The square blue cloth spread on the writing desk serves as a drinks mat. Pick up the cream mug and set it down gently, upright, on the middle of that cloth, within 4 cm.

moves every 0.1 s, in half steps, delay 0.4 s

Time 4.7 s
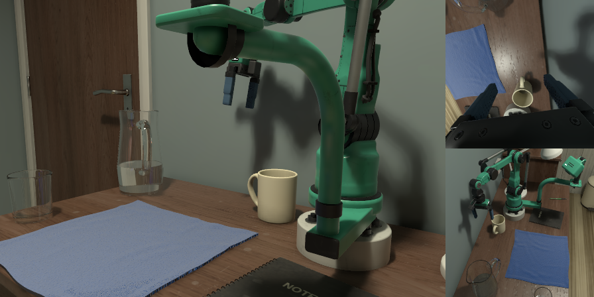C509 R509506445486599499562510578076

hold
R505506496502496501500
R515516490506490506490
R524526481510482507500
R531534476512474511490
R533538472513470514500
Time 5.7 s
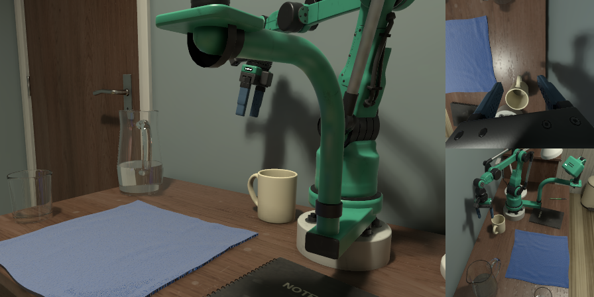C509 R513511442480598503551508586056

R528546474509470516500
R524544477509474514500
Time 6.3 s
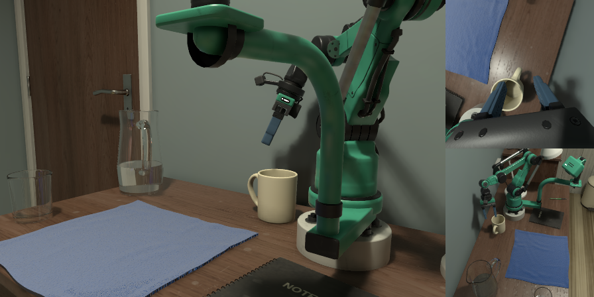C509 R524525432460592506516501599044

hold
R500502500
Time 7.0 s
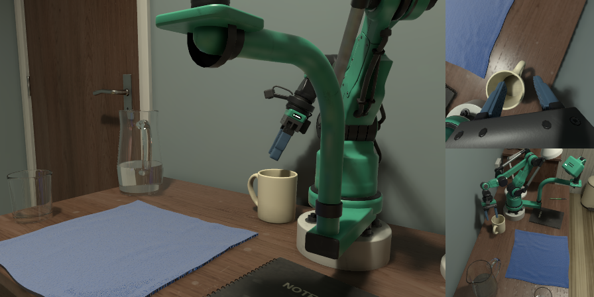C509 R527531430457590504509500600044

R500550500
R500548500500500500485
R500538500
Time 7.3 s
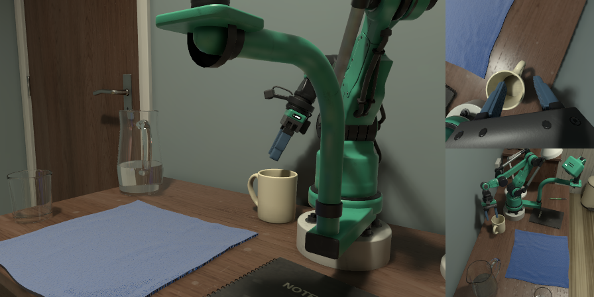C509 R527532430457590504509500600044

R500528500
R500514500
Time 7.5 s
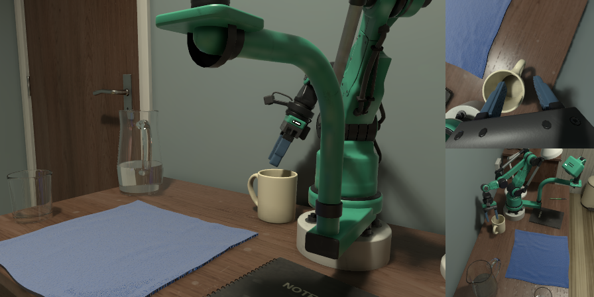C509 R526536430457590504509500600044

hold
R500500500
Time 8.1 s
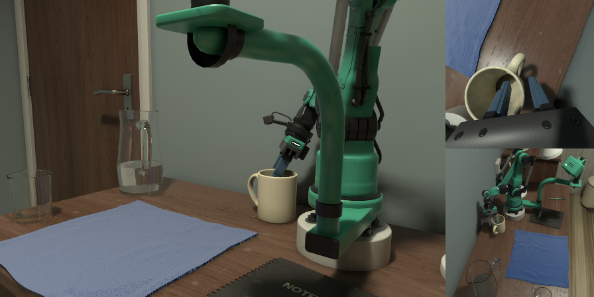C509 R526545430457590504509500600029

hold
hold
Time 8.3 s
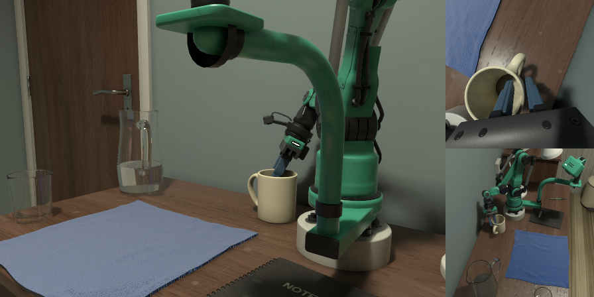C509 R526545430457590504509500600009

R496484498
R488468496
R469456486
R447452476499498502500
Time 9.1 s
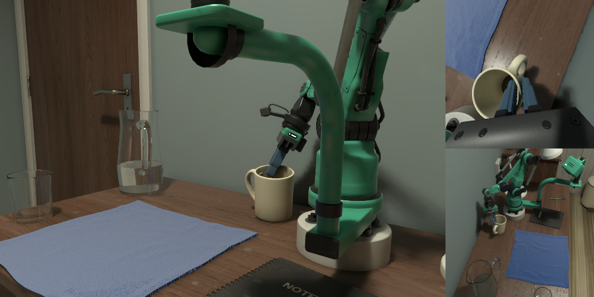C509 R524539429457590504509500600011

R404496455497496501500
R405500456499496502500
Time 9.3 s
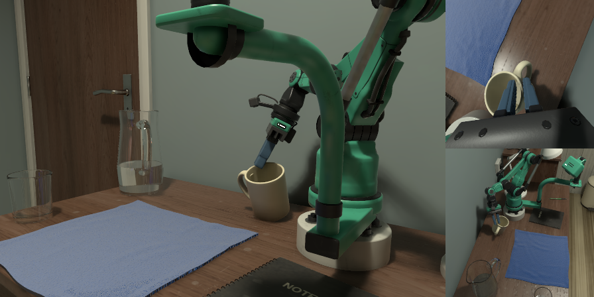C509 R516535426457590503508500600012

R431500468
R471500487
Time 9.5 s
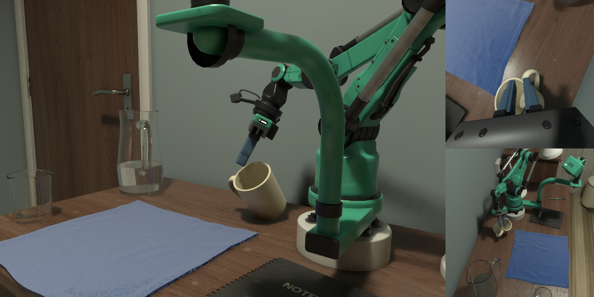C509 R506533421457590503507500600012

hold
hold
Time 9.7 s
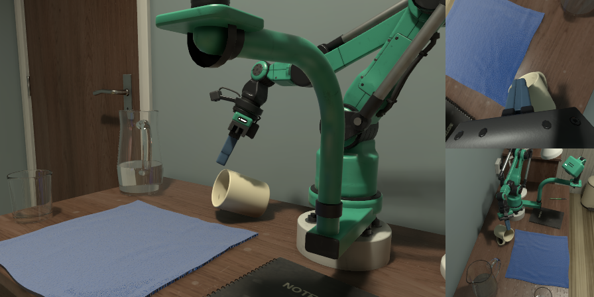C509 R497532416457590501505501600000

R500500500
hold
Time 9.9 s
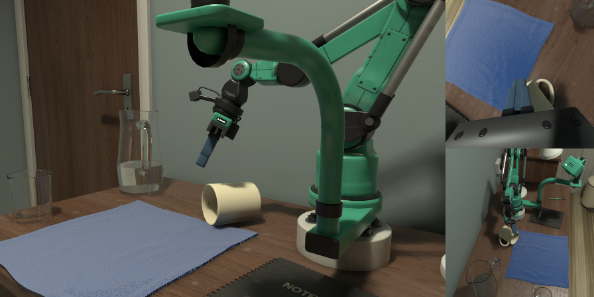C509 R488532412456590501504501600000

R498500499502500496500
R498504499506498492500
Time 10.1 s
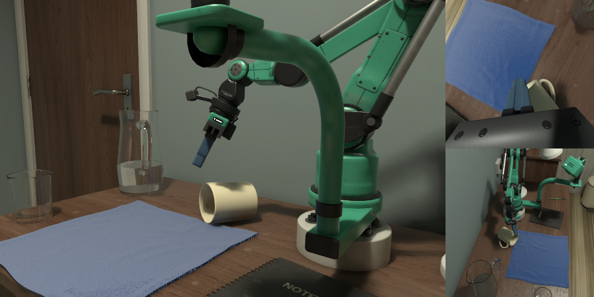C509 R488532412456590501504501600000

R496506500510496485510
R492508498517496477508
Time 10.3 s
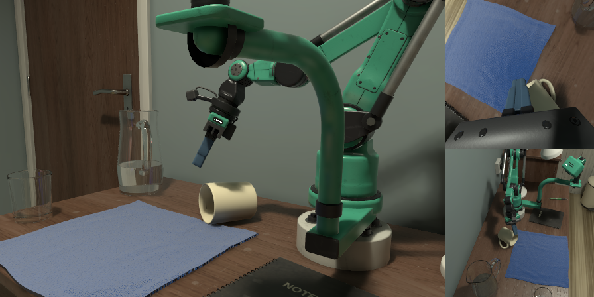C509 R488532412456590501504501600000

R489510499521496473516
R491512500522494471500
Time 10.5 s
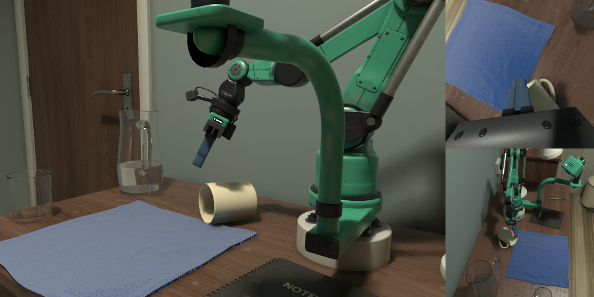C509 R488532412457590501504501600000

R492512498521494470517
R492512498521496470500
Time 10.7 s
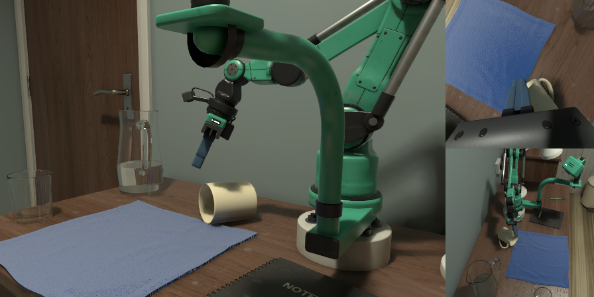C509 R487533412460591503503498600000

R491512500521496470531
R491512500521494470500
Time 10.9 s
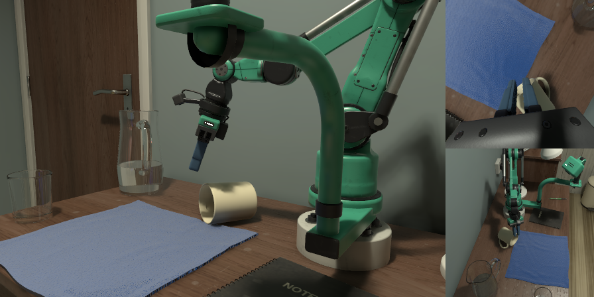C509 R486534412470595511501489599010

R494512499521494470506
R496512500522494471500
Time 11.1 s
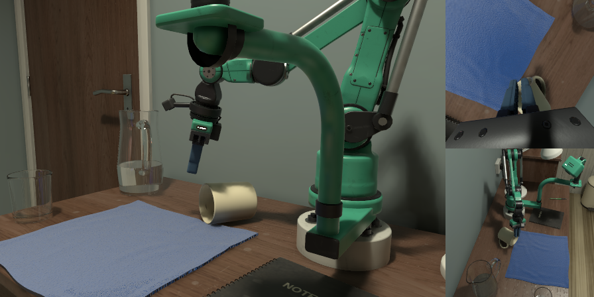C509 R485535412481597518497481598006

R495512502521494473500
R495514502521494470500
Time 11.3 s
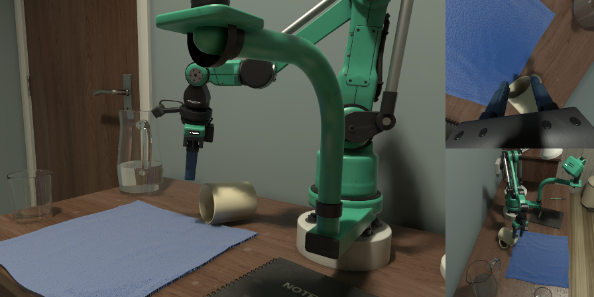C509 R484537412491596525493474596037

R496514503521494470500
R499514502521494470500
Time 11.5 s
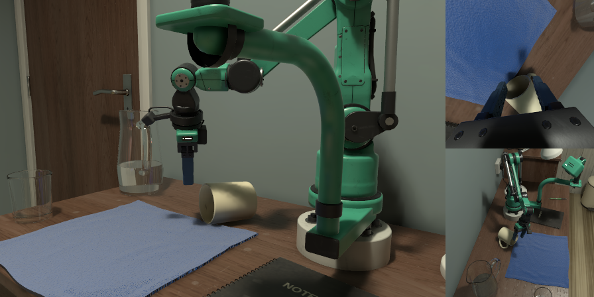C509 R484538411501595532488468594043

R501514503521496470500
R503514504522496471500
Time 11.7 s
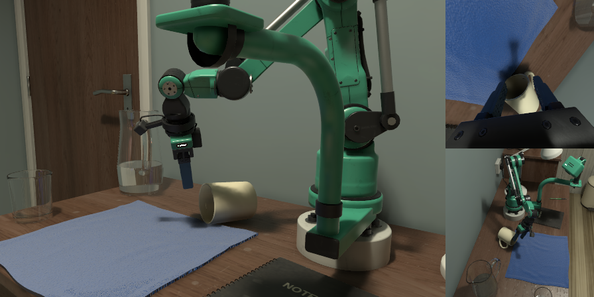C509 R483539412509591540482462591043

R504514505521496473500
R505512503516496479500
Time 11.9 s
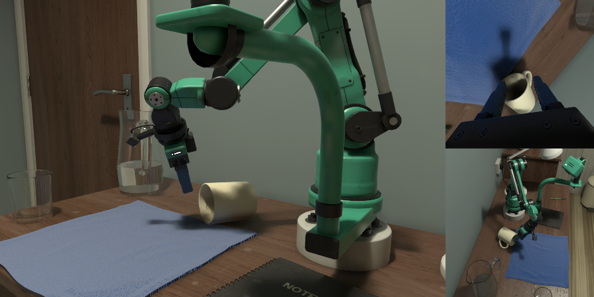C509 R483541412517588545477459588043

R505510503510496485500
R504508502
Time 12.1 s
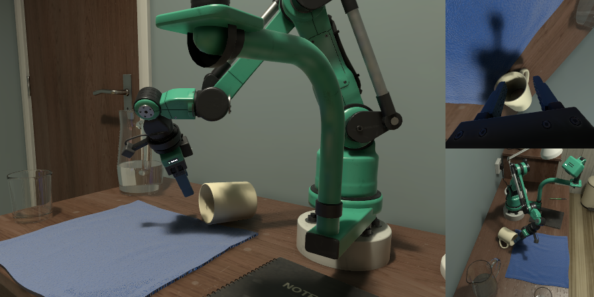C509 R483542412527580554470454583043

R501508503
hold
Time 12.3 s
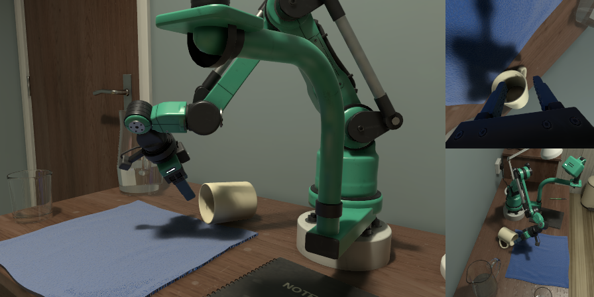C509 R483544413533572560464451579043

hold
hold
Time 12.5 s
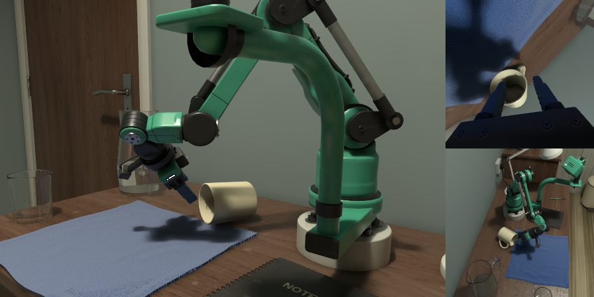C509 R484545413537568564459450576043

R510506515499504502500
R521514529498508504500
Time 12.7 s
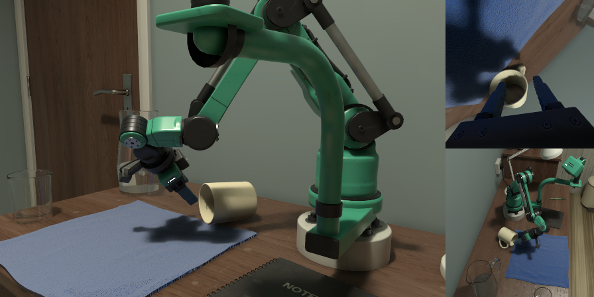C509 R484546413537567564459450576043

R527518535498506504500
R527518530499504502490
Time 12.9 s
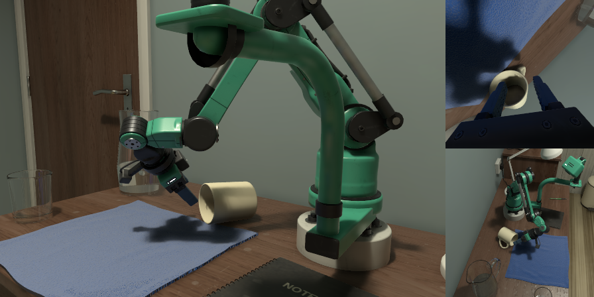C509 R484546413537567564459450576043

R525516525
R521514520500500500489
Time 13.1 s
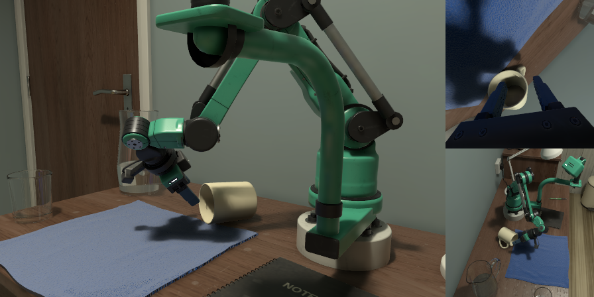C509 R485547415538568563461450577043

R517510516
R512508511
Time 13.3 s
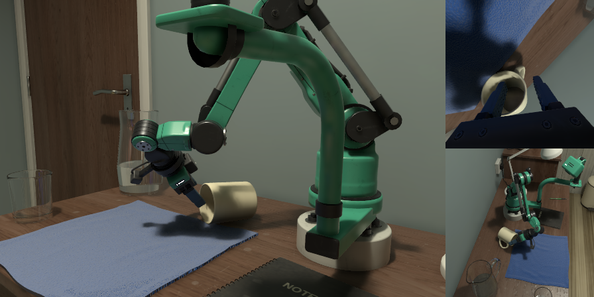C509 R488549419538569562463450578043

hold
R504502502
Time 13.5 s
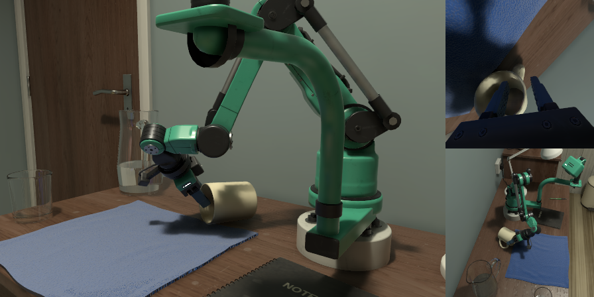C509 R491551421538569562463450578032

hold
R500500500500500500468
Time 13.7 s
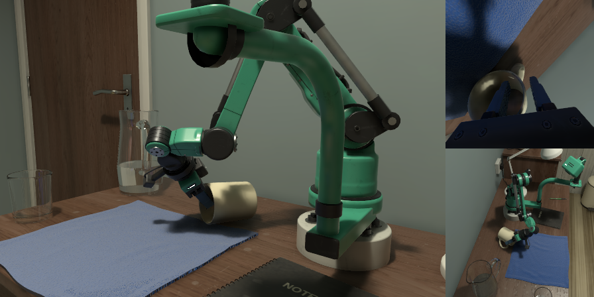C509 R492552423538569562463450578032

hold
hold
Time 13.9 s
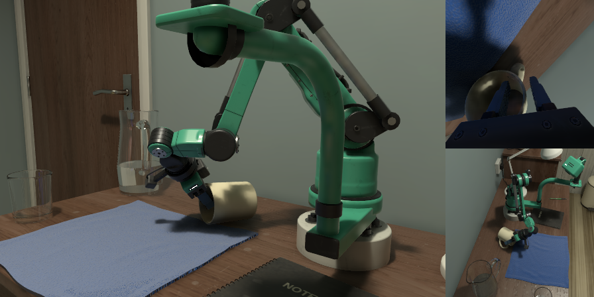C509 R493552423538569562463450578032

hold
hold
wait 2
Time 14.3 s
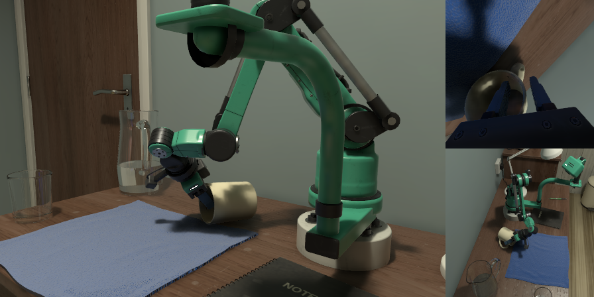C509 R493552423538569562463450578032

hold
hold
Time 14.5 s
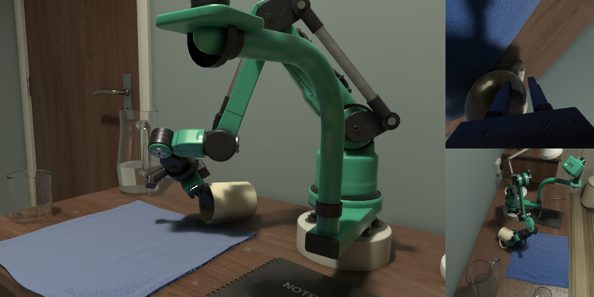C509 R493552423538569562463450578016

hold
R499492502500500504500
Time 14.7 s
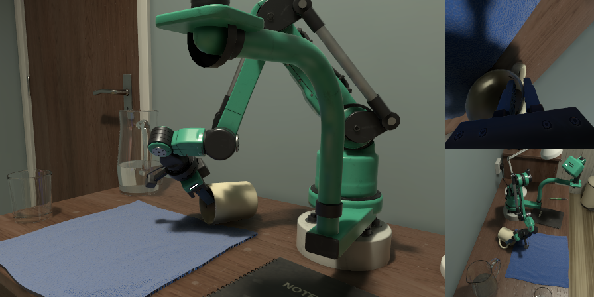C509 R493552423539569561463451579013

R497482501498500508500
R496474500495498513500
R495470497488496518500
R492464494481494526500
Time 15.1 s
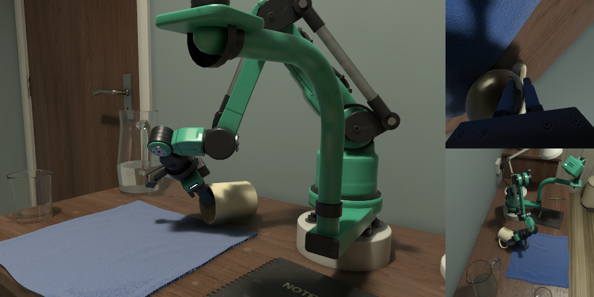C509 R493551423539569561463451579013

R487458491478494529500
R482458488478494529500
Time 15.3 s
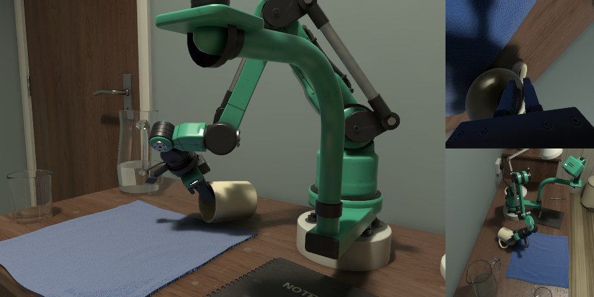C509 R493550423537571560464451579012

R476460485477494531500
R471464482479494532500
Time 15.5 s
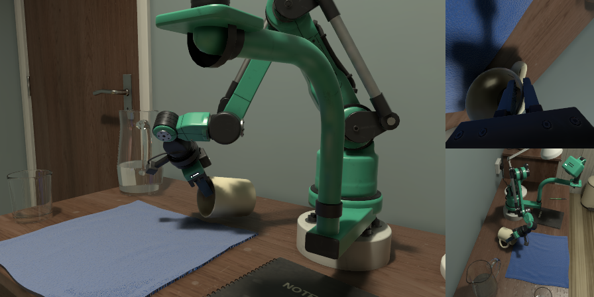C509 R492547423531575558466452581010

R467468478479494532500
R463476476478494529500
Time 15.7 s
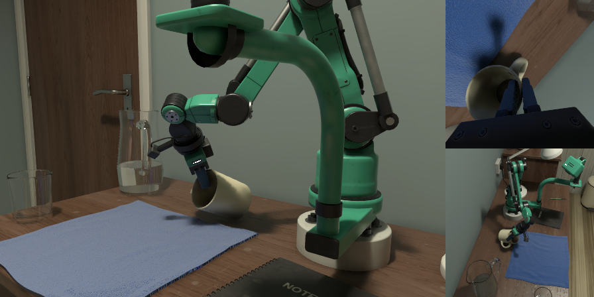C509 R491543422521583552470455584009

R460480474477494531500
R459484471479494532500
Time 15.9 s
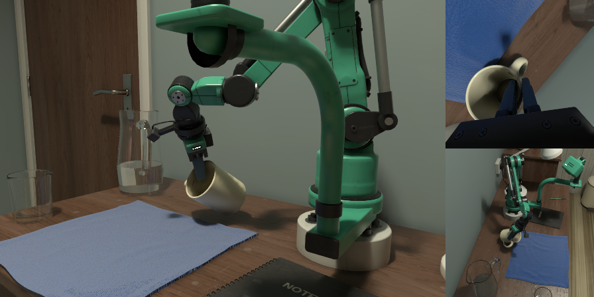C509 R488538420511589545473459587008

R457490470479494532500
R455494469477494531500
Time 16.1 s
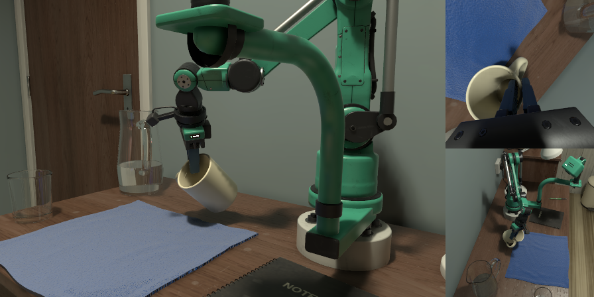C509 R486536419502592540475462589008

R453496468477494531500
R453498468477494531500
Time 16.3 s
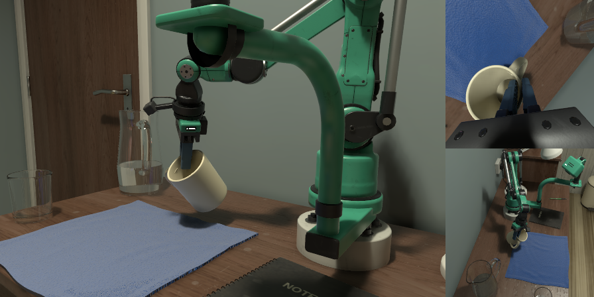C509 R481533415487595530478468592008

R455500469477494531500
R457504470477492531500
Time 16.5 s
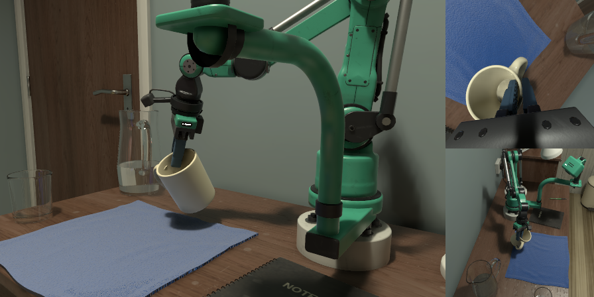C509 R476532412476594522479473594008

R457506470479492532500
R457508470479494532500
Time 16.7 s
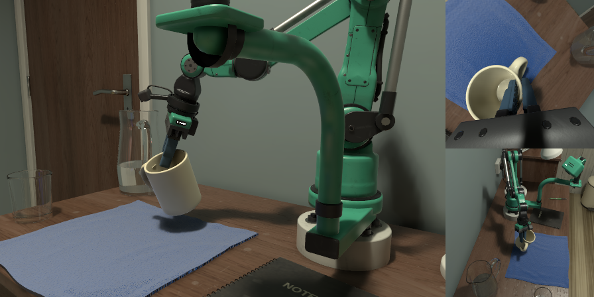C509 R471532409465593514480478596008

R459508471477494531500
R464510474479494527500
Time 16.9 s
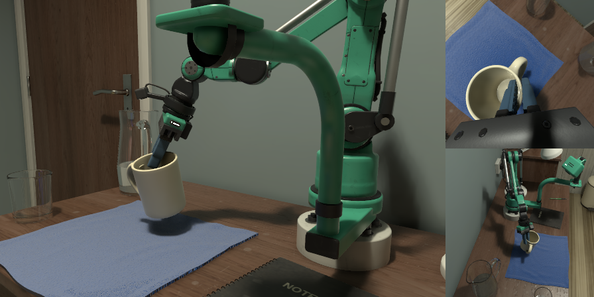C509 R466532406454589505480484597008

R470512479481494524500
R477514483485496519500
